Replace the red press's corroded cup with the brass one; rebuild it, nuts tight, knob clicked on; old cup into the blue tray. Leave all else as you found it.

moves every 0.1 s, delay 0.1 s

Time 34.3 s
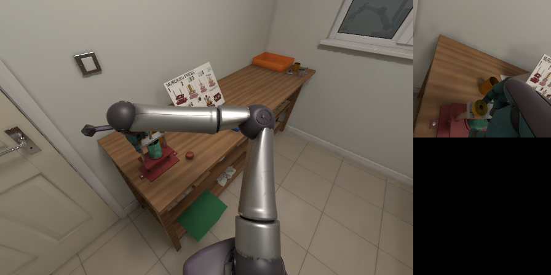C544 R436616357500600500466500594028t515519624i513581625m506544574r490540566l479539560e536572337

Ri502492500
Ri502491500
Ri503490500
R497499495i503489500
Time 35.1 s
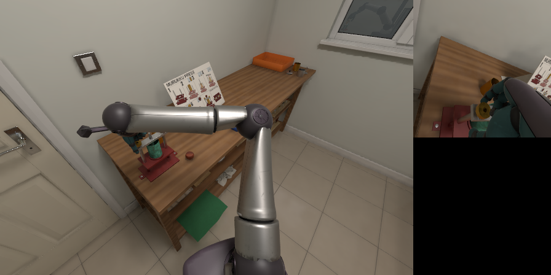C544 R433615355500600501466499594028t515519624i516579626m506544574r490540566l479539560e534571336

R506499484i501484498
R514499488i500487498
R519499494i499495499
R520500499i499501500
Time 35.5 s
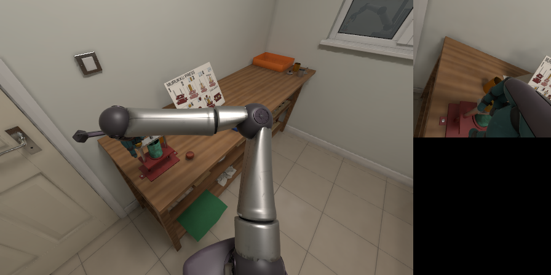C544 R436615351500600501465499594019t515519624i517562624m506544574r490540566l479539560e536571336

R520500504i498505501
R517500508i498508501e516504502
R512499511i498510501
R504499512i498510501
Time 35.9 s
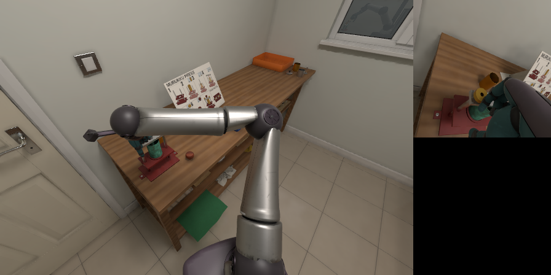C544 R441615353500600500465500594020t515519624i516566624m506544574r490540566l479539560e541572336

R497500512i498511501
R490500509i499510501
R484499504i500507501
R481498499
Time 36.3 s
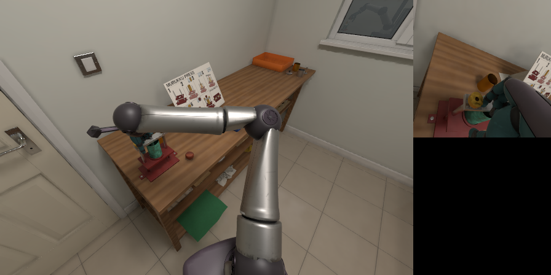C544 R438616357500600500466500594027t515519624i513579625m506544574r490540566l479539560e539572337

R480498493e480501502
R483499488i502497500
R489499485i502494500
R497499485i502491500
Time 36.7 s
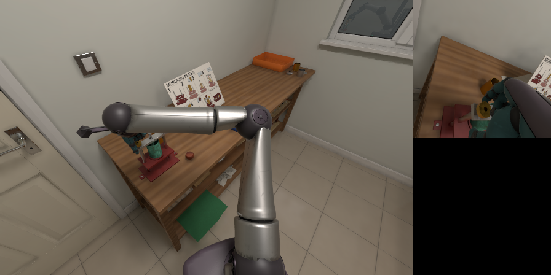C544 R433616355500600500466500594030t515519624i514583626m506544574r490540566l479539560e533572337

R505499485i502489500
R512499488i501487499
R519499492i500486499
R523499499i498487498e519502500
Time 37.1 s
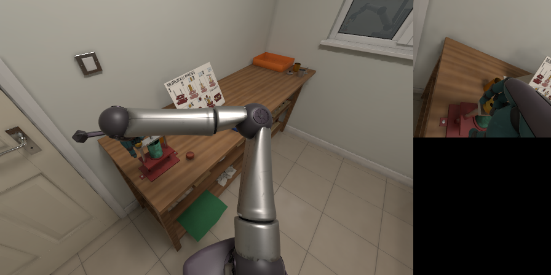C544 R435615351500600500464499593025t515519624i518575626m506544574r490540566l479539560e536571336

R525499506
R520500511
R513501513i498506501
R504500512i498507502
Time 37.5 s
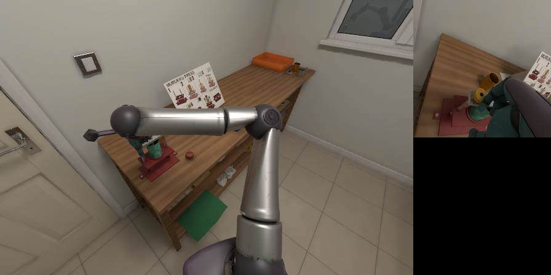C544 R441615354500600500465500594021t515519624i516566624m506544574r490540566l479539560e541572336

R497499511i498508502
R490499508i499509501
R485499504i500507500
R481499499e481503503
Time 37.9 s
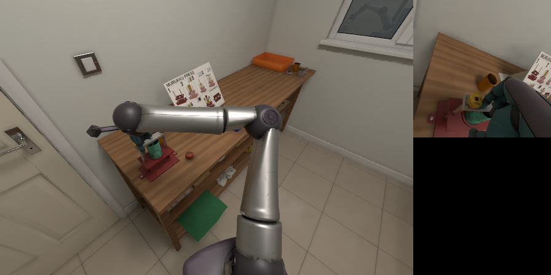C544 R439615357500600500466500594025t515519624i514574625m506544574r490540566l479539560e539572336

R479499493i501503500e480502503
R482499488
R488498484i502494500
R497498484i502492500
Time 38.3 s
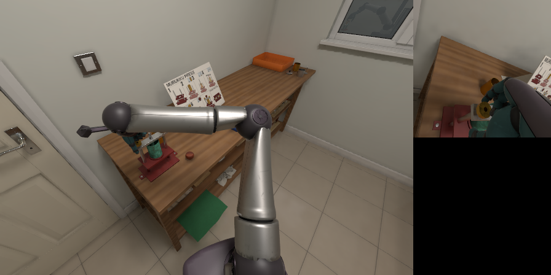C544 R433615354500600500466500594029t515519624i514583625m506544574r490540566l479539560e533572337

R505499485i502490500
R513499488i501488500
R519499492i500487499
R523499498i499488499e519502500
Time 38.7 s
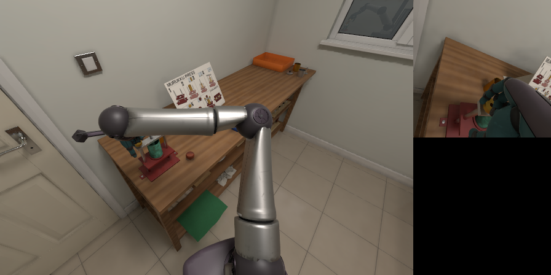C544 R435615351500600500464499593025t515519624i518575626m506544574r490540566l479539560e536571336

R525499506
R520500511
R513501513i497506501
R505501512i497508501
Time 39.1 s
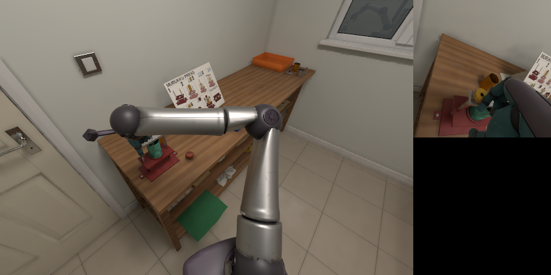C544 R440615353500600501465499594020t515519624i517564624m506544574r490540566l479539560e541572336

R498500512i497510501
R491500509i497511501
R484499505i498511501
R480499499i499509500e481502503
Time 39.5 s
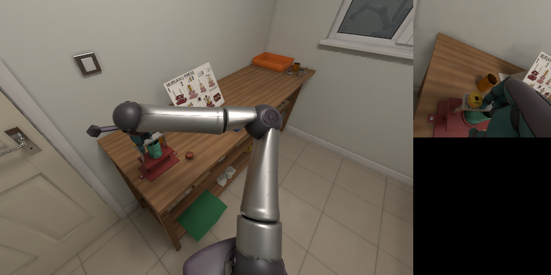C544 R439615357500600500466500594025t515519624i514575625m506544574r490540566l479539560e539572336

R479499493i500505500e480502503
R483499488i501499500
R489498485i501495500
R498498485i501492500
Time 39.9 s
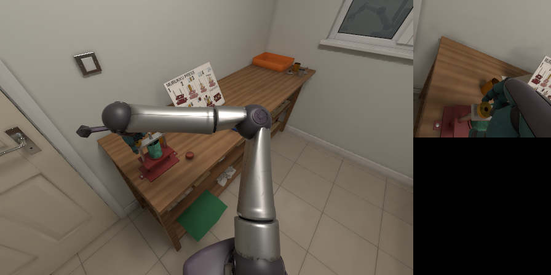C544 R433615355500600500466500594030t515519624i513584625m506544574r490540566l479539560e533572337

R505499485i502490500
R513499489i501489499
R519499492i500486499
R523499498i499486499e519502500
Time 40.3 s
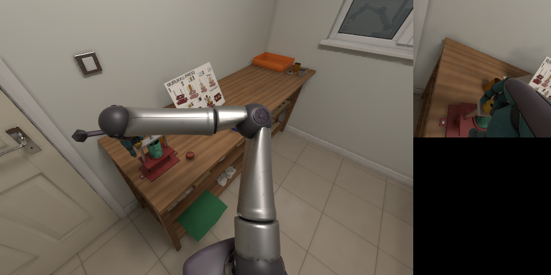C544 R435615351499600500464499593025t515519624i518575625m506544574r490540566l479539560e536571336

R525500506i498493499
R519500511i498502500
R512500512i498506501
R504500512i498508501
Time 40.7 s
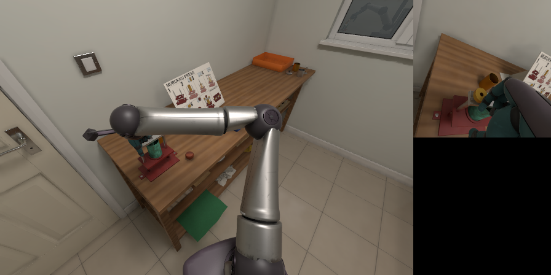C544 R440615353500600500465500594021t515519624i515566624m506544574r490540566l479539560e541572336

R497500511i499508501
R491500508i499507501
R485499504i500505501
R483498504e483504504
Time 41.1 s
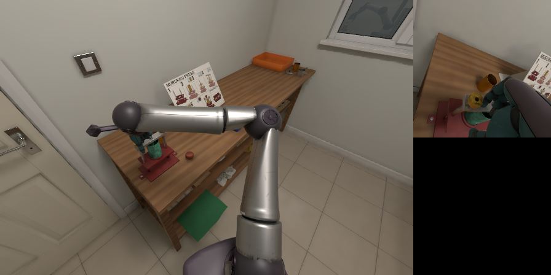C544 R438615357500600500466500594027t515519624i513579626m506544574r490540566l479539560e539572336

R485498509
R490498511i501496500
R496498509i501496500
hold
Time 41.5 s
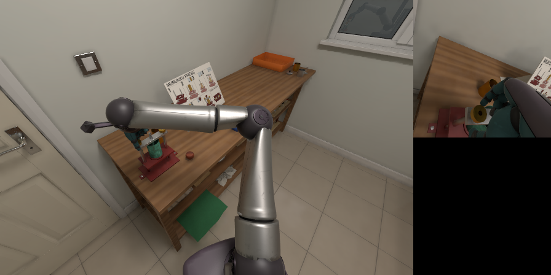C544 R434614361500600500465500594026t515519624i515576626m506544574r490540566l479539560e535573338

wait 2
Rt500504500i500493499
hold
Rt500504500i500494500
Rt500504500i500496500
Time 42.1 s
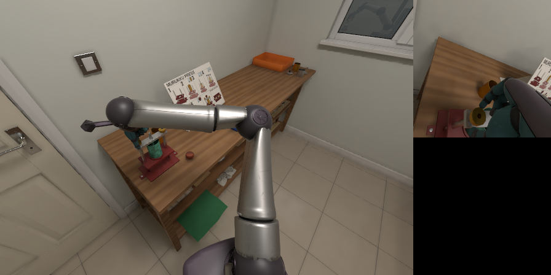C544 R434614361500600500465500594019t515522624i515569625m506543574r490540566l479539560e535573338

Ri500496500
Rt500504500i500495500
Rt500504500i499500500
Rt500502499i500497499
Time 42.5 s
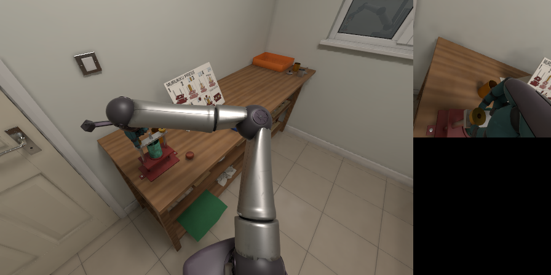C544 R434614361500600500465500594015t515526625i515567626m506543574r490540566l479539560e535573338

Rt500507498i501491497m500500498r500500498l500500498
Rt501512497i503485496m500500497r500500497
R502499500500498500500t501513497m500500497r500500497l501500497
R502499499500486500500t501513497m500500497r500500497
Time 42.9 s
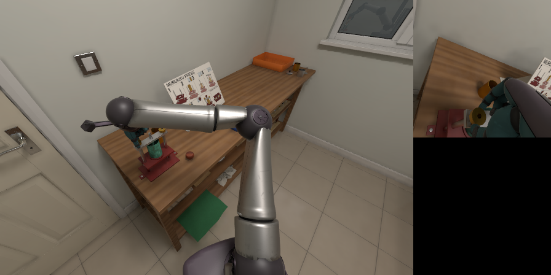C544 R434614361500600500465500594013t515526624i516566625m506544571r490540563l479539557e535573338

R501498499500471500500m500500497r500500497l501501498e520521511
R501498499500461501500m500500497r500500497l500500498
R501498499500459501500i501486496m500500497r500500497l500500498e522535517
R502498499500471501500
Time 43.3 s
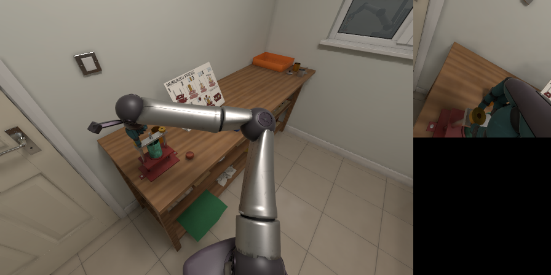C544 R434614361500600500432500574013t515527624i516566625m506544568r490540560l479540555e542581341

Rm500500497r500501497l500501498
R502499499500495500500
Rm500500497l500501498
hold
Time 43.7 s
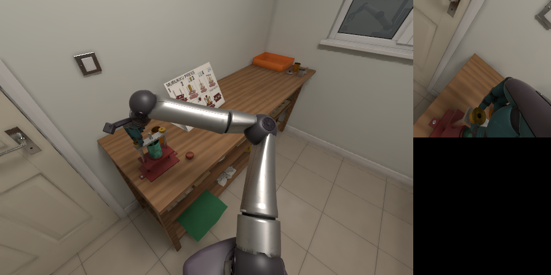C544 R434614361500600500423500564013t515527624i515566625m507544564r490541557l479541552e544585343

Rm500501498r499501499l500501499
R501498499
R501497499
R501494499r500502499
R502492499
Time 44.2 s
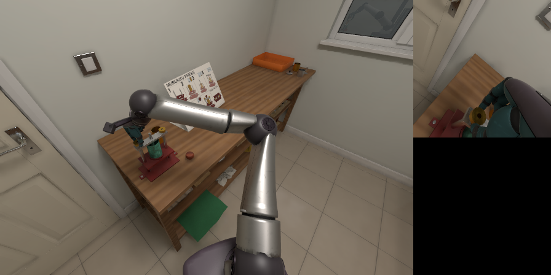C544 R434614361500600500423500564014t515527624i515566625m507545562r490542556l478542551e543585343

R502489499
R501486499
R501487499
R501491499
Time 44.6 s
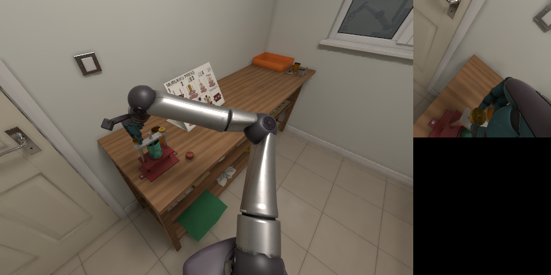C544 R434610361500600500423500564014t515527624i515566625m507545562r490543556l478542551e543583342

hold
R501498499
hold
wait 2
R507496498502503503500
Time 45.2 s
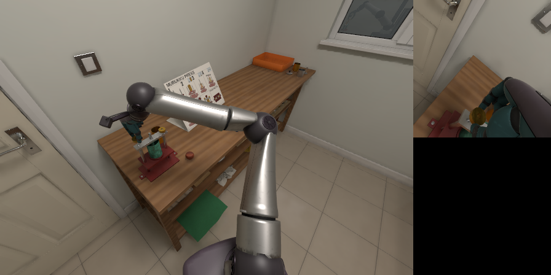C544 R434609361500600500423500564014t515527624i515566625m507545562r490543556l478542551e543582342

R514494497505507505500e518497495
R523497495508511508500e532496491
R530503493510514510500e540496488
R534511492510515512500e544498485
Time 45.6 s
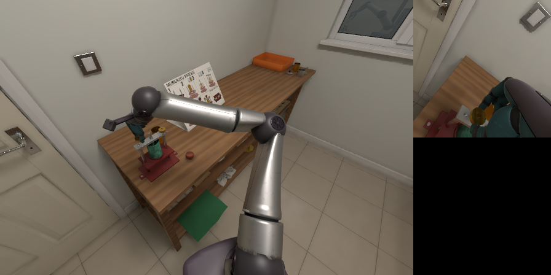C544 R440608360493599508431489572014t515527624i515566625m507545562r490543556l478542551e551581339

R534517492509516512500e543500485
R534523492507517512500e537501485
R533528493505518510500e530502488
R532534493502520508500e521502491
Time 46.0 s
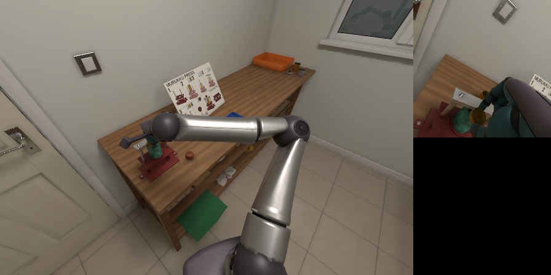C544 R452617358481596521452472583014t515527624i515566625m507545562r490543556l478542551e565581334

R529538494499521507500e512502495
R526541495497522506500e504503499
R523543496495522505500e497503503
R519543497493521502500e488503507
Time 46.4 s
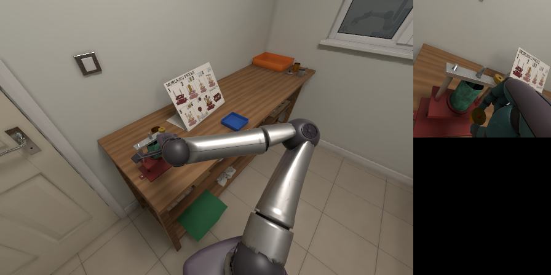C544 R460629357480595523474472592014t515527624i515566625m507545562r490543556l478542551e568582333

R514542497491520499500e481503511
R510540498489519496500e475504514
R507538499488518493500e471505515
R505536500487517492500
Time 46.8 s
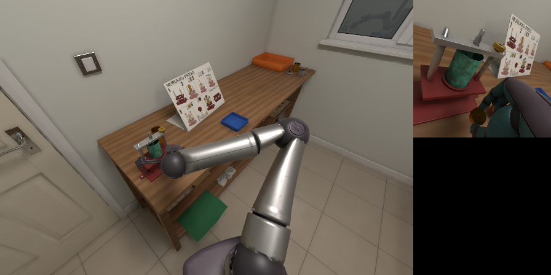C544 R464644356487598515495484599014t515527624i515566625m507545562r490543556l478542551e561584338

R503534500487516491500
R501532500489514491500
R500529500492510493500e475511512
R500524500495506495500
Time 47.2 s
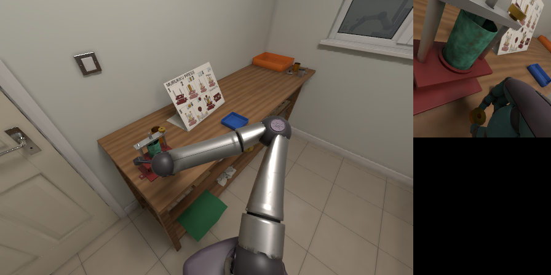C544 R465655356498600503511497599014t515527624i515566625m507545562r490543556l478542551e551586342

R501519500
R501511500
R501505499
hold
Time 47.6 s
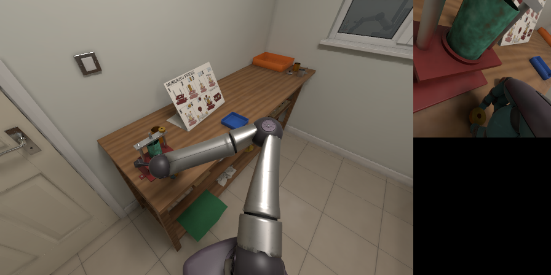C544 R466661356501600501514499599014t515527624i515566625m507545562r490543556l478542551e549588344

hold
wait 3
R500499499
hold
hold
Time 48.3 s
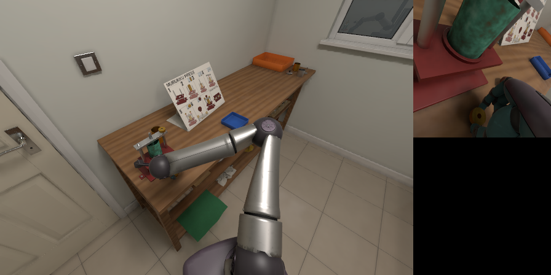C544 R465661356501600501513499599014t515527624i515566625m507545562r490543556l478542551e548588344

Rt500506498i501493498
Rt500501500i500499500
Rt500498500i500502500
Rt500496500i500504500
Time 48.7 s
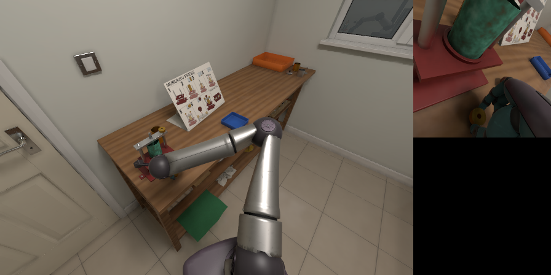C544 R465661356501600501513499599015t515525624i515567625m507545562r490543556l478542551e548588344

Rt500494500i500507500m500499503r500499502l500499501
Rm500499507r500496503l500500503
Rm500499508r500499505l500499504
Rm500500506r500499503
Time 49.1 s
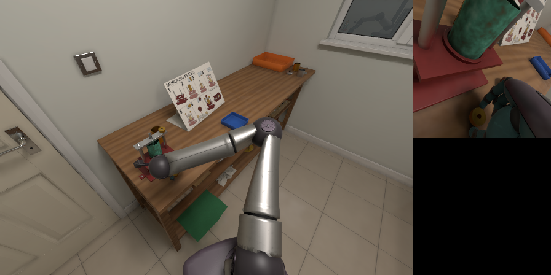C544 R465661356501600501513499599024t515520624i515574625m507543567r490541558l478541553e548588344

R501492499502500501500m500500505r500501505l501498504
R501479499504498503500e508492495
R501466499508496505500r500501503l501499503e515486490
R502457499512493508500r500500502e522483486
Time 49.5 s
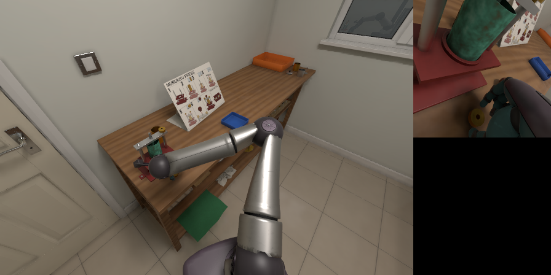C544 R465655356498600505512496599025t515519624i515574625m507543574r490541564l479539558e551586342

R501452500515491510500e527482482
R501447502517489510500r500499501l500500501e530482480
R499443506515488508500r500499501e529484479
R496439510511487504500e526486481
